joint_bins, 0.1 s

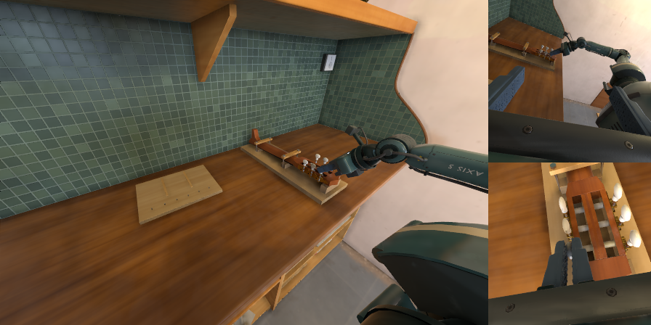R joints 77 110 -81 116 -86 38 -3, 413 -494 109, 72 10 -69, 15 -99 1, 8. L joints 53 46 0 116 -51 79 -7, 347 164 381, 3 -99 -13, -98 -5 19, 110. Torso joints 422. Base. Head -26 32. Camera 110 -39 429, 76 -37 -53, -44 -90 0

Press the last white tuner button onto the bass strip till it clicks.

128 128 128 128 128 128 128 0 128 128 128 128 128 128 128 255 128 128 128 128 128 128
